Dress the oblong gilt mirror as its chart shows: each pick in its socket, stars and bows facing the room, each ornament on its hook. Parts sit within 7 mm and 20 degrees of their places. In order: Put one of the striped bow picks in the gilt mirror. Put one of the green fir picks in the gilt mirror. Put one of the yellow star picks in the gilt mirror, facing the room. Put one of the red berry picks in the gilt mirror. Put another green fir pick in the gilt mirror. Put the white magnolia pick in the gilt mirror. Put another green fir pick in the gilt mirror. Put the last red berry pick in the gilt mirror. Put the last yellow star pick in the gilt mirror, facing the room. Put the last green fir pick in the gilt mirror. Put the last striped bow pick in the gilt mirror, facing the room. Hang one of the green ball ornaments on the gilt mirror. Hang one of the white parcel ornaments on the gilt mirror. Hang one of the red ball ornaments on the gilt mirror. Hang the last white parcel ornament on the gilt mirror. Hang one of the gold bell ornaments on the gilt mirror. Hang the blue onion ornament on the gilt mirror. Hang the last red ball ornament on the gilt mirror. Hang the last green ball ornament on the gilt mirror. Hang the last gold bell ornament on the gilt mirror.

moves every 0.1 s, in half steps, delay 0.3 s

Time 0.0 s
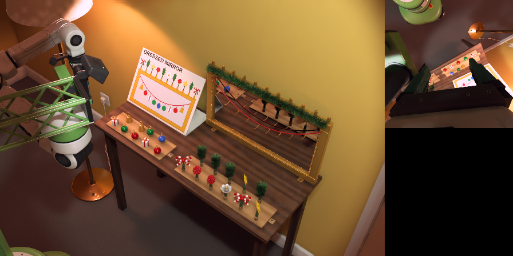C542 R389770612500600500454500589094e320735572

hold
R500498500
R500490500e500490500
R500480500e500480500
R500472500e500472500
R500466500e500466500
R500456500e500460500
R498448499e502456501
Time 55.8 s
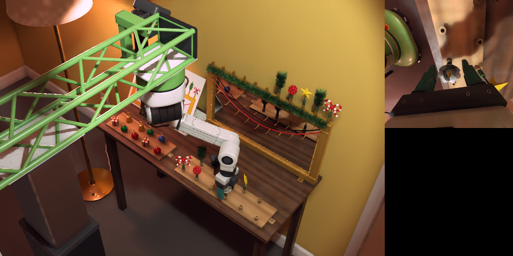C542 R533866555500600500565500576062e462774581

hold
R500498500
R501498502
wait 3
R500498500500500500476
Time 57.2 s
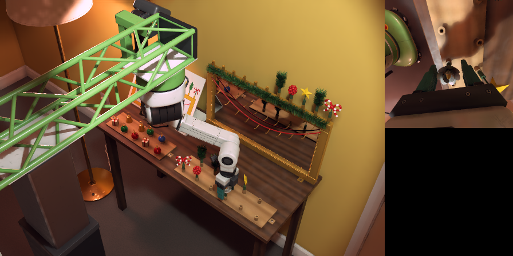C542 R533866555500600500565500576049e462774581

R499480498
R500444500
R500410500
R502386499
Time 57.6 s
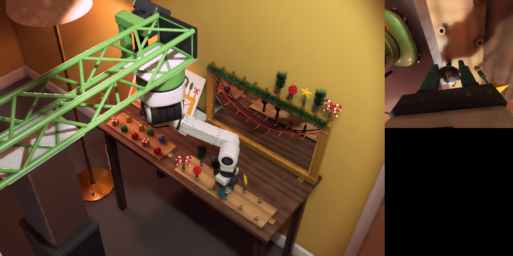C542 R533865555500600500565500576046e462773582

R504374505
R509372516
R517378533
R526384549
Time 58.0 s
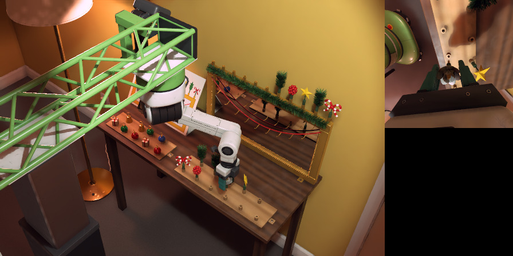C542 R534842556500600500565500576046e459765588

R533392564
R540400574
R543404579
R543406581
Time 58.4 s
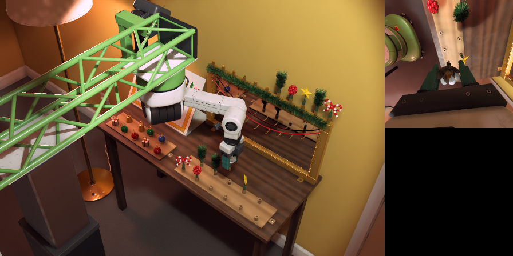C542 R538820563500600500565500576046e462754596

R545406583
R545406583
R543406581
R542406580
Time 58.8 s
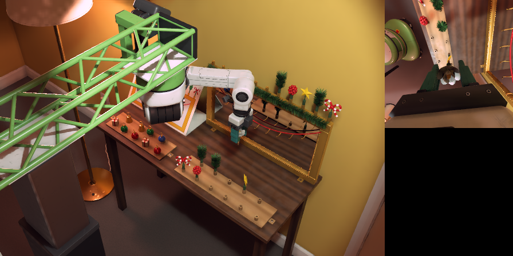C542 R548797582500600500565500576046e468742602

R543408581e538432517
R546412582e546432514
R551424588e552440508
R559438594e561446503
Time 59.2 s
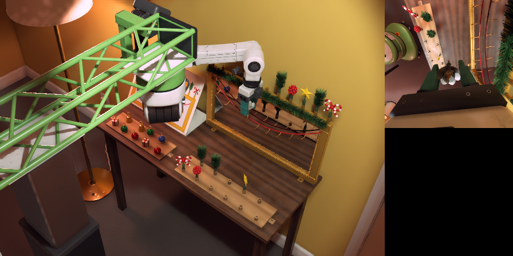C542 R557777600500600500565500576046e476728606

R562462594
R563490589
R550520571
R531546542
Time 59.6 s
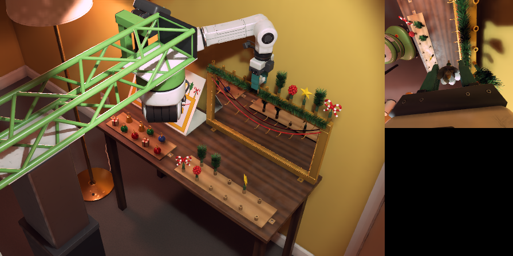C542 R567764617500600499565501576046e489717607

R511546519
R502526506
hold
hold
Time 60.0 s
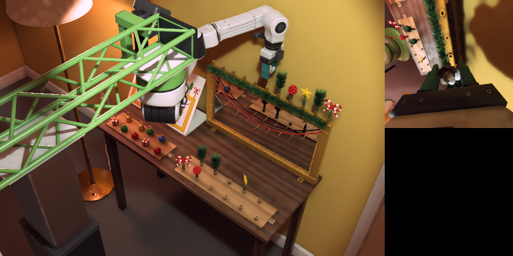C542 R577770630500600499565501576046e498719605

hold
hold
hold
R500500497
hold
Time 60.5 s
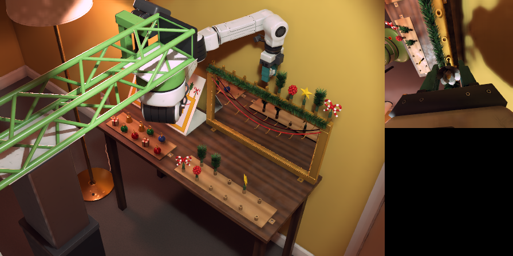C542 R577771630500600500565500576046e498719605

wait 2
R498508501
R497518503
R498524501
R500524500
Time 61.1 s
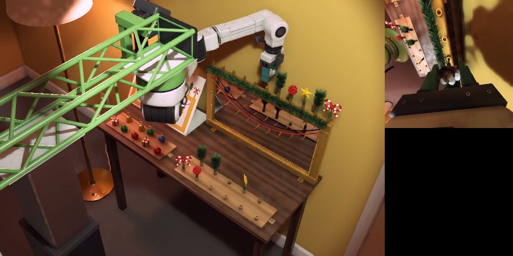C542 R576772630500600500565500576046e498719605

R500524500
R500522500e500502500
R499512498e497502500
Re497502500
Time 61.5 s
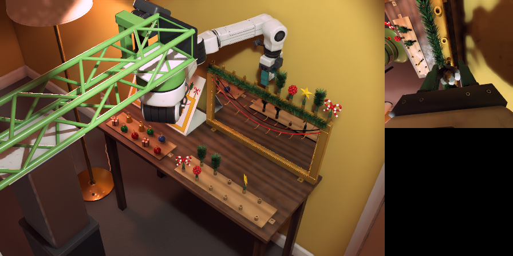C542 R576777630500600500565500576046e498722605

hold
R500500500
R500500500500500500516
hold
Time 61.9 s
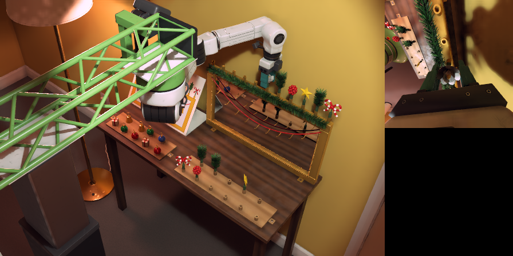C542 R576778630500600500565500576046e498723605

hold
hold
hold
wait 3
R495498504
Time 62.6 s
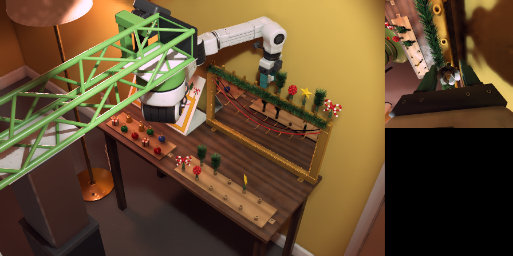C542 R576778630500600500565500576062e498723605

R474488522
R449478539
R434476533
R428484509
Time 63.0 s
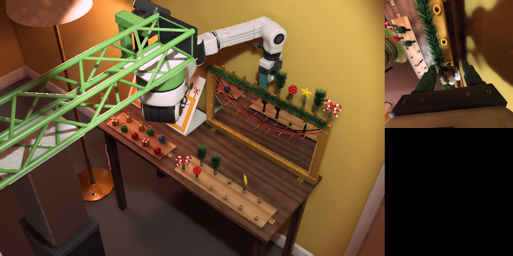C542 R574778632500600500565500576062e496722605

R423494466e411506507
R419506427e399514502
R418526407
R422544406
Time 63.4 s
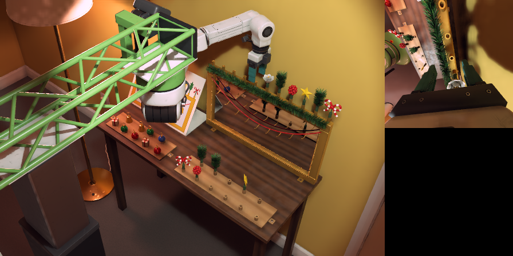C542 R561774635500600500565500576062e481722607

R430566415
R439584423e435556474
R449600431e446558470
R456608440e454562468
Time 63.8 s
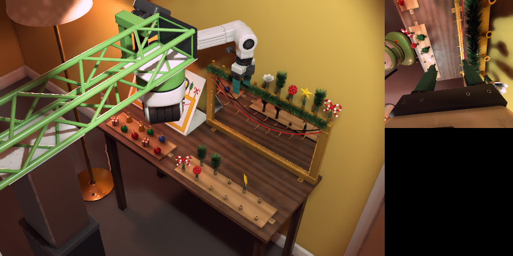C542 R544781617501600501565499576062e461731604

R459612446e459564464
R460612447
R463612450
R465612453
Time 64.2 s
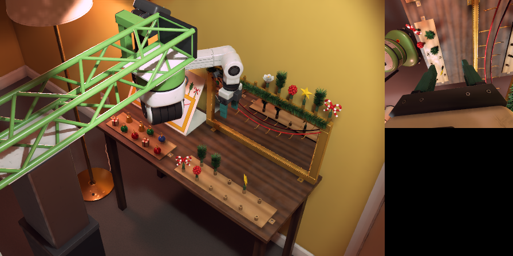C542 R534803603500600500565500576062e450745597

R473604462
R482594473
R490590485
R494588492
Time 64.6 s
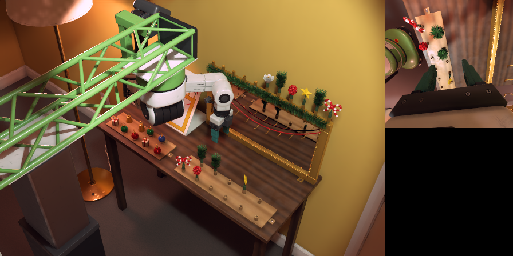C542 R526827592500600500565500576062e444757588

R496588498
R497586500
R499576498
R500562500
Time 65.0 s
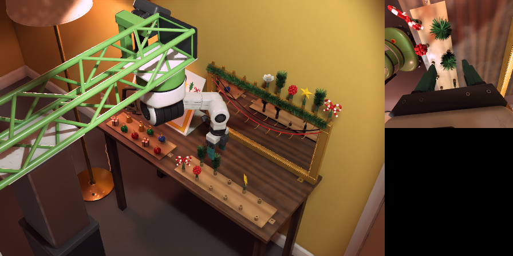C542 R524847590500600500565500576062e445765583

R500536500
hold
hold
hold
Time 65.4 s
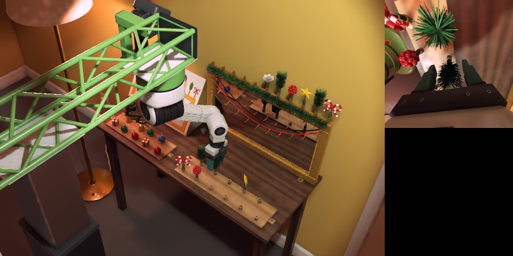C542 R524863589500600500565500576062e448771580

hold
hold
hold
R501498502
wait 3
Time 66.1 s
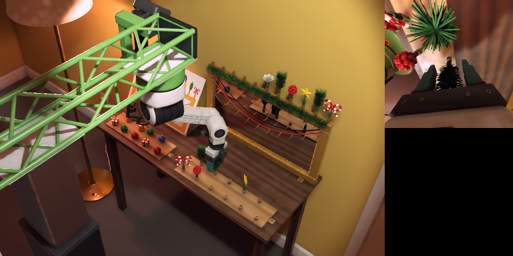C542 R524863590500600500565500576062e448770580

R500500500500500500467
hold
hold
hold
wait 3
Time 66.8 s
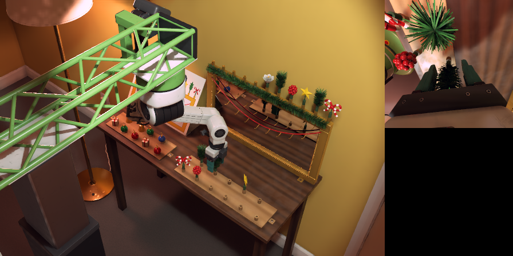C542 R524863590500600500565500576046e448770580

hold
R500478500
R500444500500500500492
R503410503
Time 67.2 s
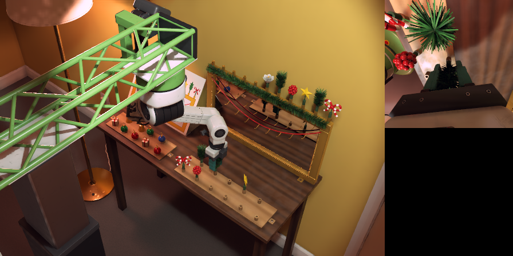C542 R524862590500600500565500576036e448770580

R509388508
R517378520e498446541
R525378529e512444545
R531382536e522444544
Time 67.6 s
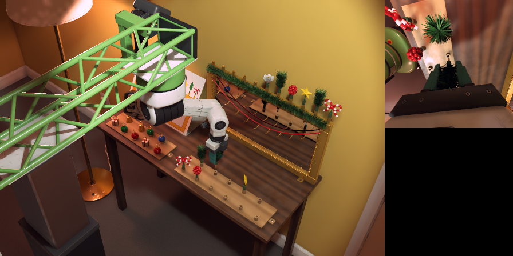C542 R525845591500600500565499576036e445764584

R535384541
R538384544
R539386546
R539386546
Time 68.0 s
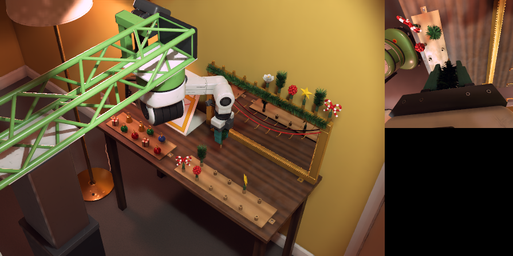C542 R532817599500600500565500576036e449752594

R539386546
R539386546e544430533
R540386544e544424530
R540386547
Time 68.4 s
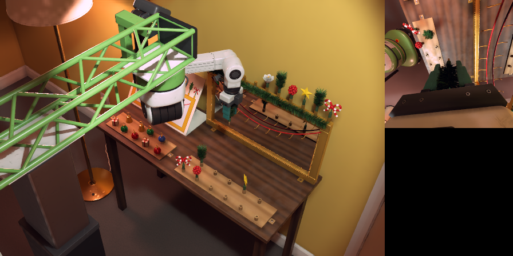C542 R540792609500600500565500576036e457739601

R543390550
R551402559
R561420571
R566452578
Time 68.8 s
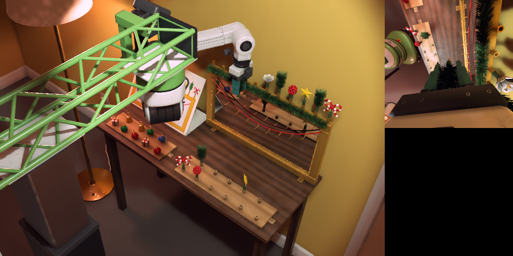C542 R548771618500600500565500576036e467724607

R566488578e582468498
R553520562
R532544538
R513546518
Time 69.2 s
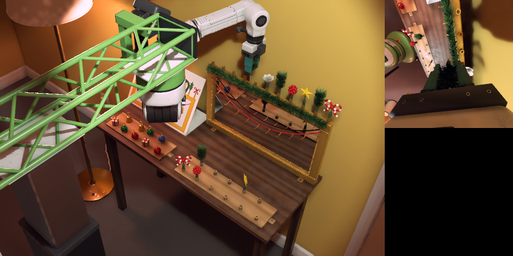C542 R561760634500600499565501576036e484714608

R502524506
hold
hold
hold
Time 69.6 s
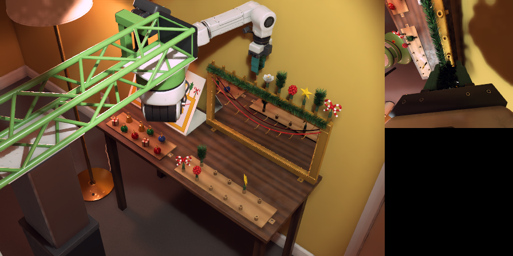C542 R566767639500600500565500576036e490717607

hold
R499502498
hold
hold
hold
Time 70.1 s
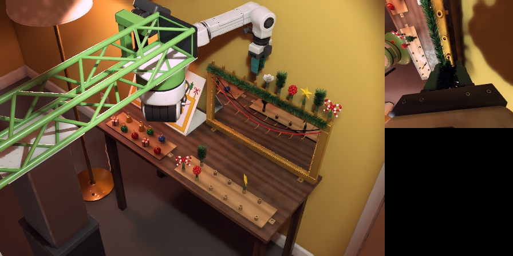C542 R566767639500600500565500576036e490717607

R498508501
R497518503
R498524501
R499524498
R499524498
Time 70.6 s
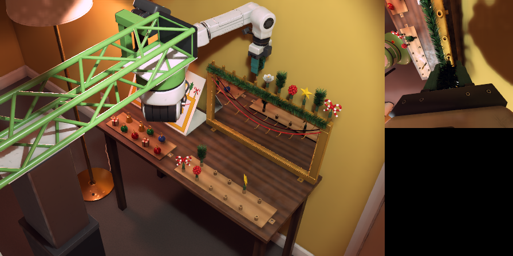C542 R565769639500600500565500576036e490718607

R500520500
R500512500
hold
hold
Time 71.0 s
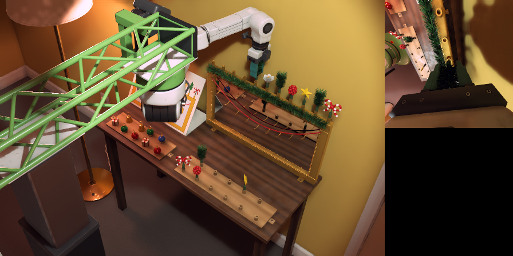C542 R565774639500600500565500576036e490721607

hold
R500498500500500500517
hold
hold
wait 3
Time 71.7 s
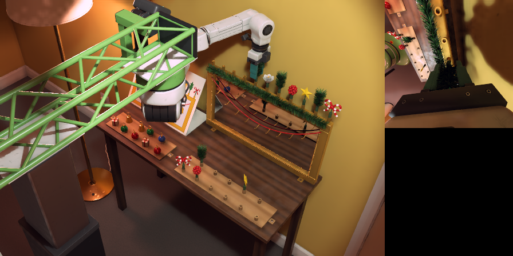C542 R565775639500600500565500576037e490721607

hold
hold
R486494512
R462484532
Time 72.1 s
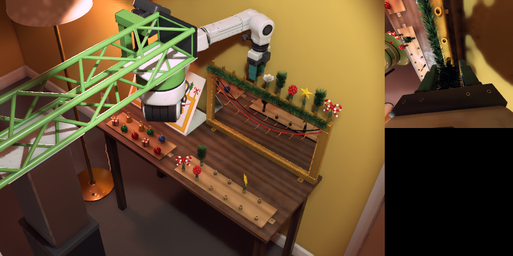C542 R565775640500600500565500576053e490721607

R440478538
R431480524e443490507
R428494490e422498504
R422508448
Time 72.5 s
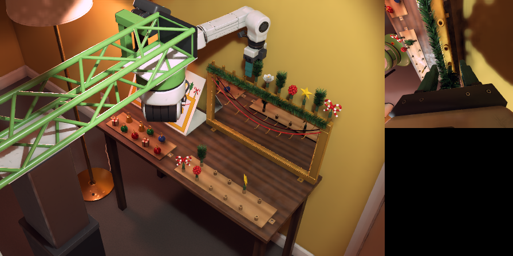C542 R558772645500600500565500576053e485720607

R420524419
R421538407
R428552406e407544474
R435566411e419546470
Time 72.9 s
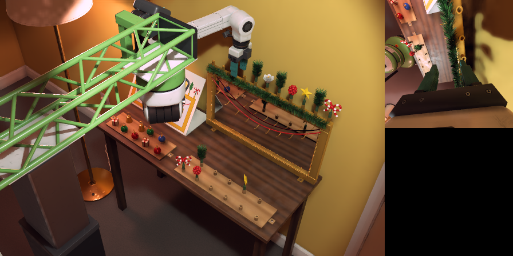C542 R542773636500600501565499576053e465723607

R440580417e430554465
R447590422
R450594427
R455596428
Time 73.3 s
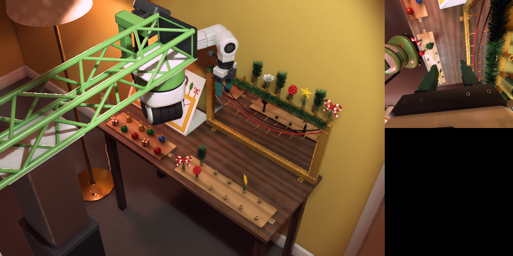C542 R527787618500600501565499576053e447734600

R456598430
R454598431e457550450
R454598431e457544450
R456598433
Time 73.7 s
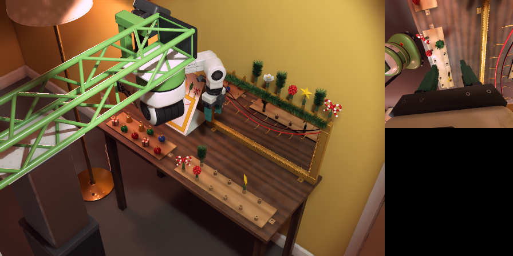C542 R517808602500600500565500576053e435747590

R460600437
R463598445
R471594457
R480588470
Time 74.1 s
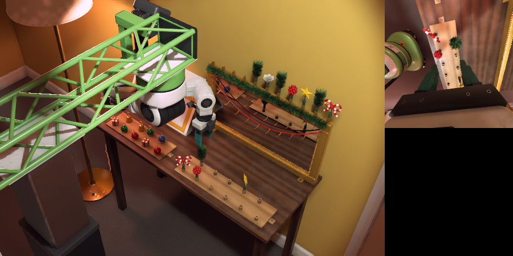C542 R508830588500600500565500576053e427757579

R489586483
R495586494
R500582497
R500570500
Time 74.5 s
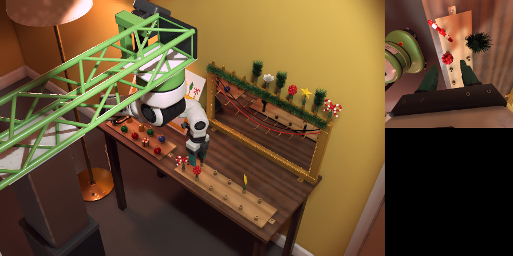C542 R503850581500600500565500576053e425764571

R500546500
R500520500
R500504500
hold
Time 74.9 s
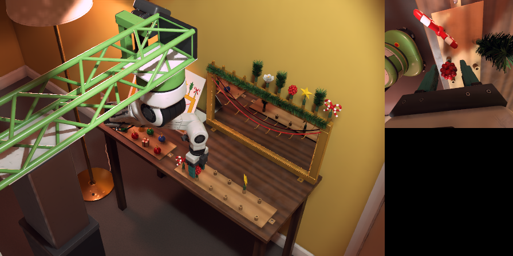C542 R503865581500600500565500576053e429770569

hold
R500498500500500500474
hold
hold
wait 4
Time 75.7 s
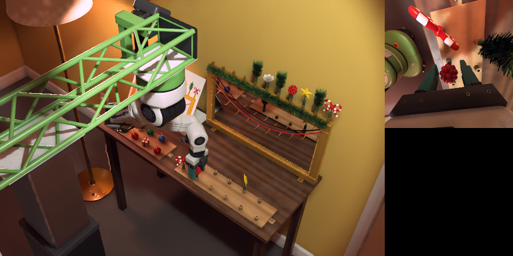C542 R503865581500600500565500576047e429770569

hold
R500480500
R500444500500500500492e484482503
R500410500
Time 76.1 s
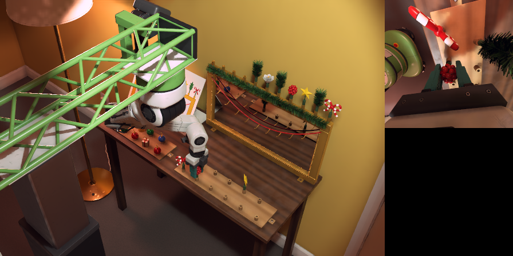C542 R503865581500600500565500576034e429770569

R500386500
R504376505
R512374514
R521378527
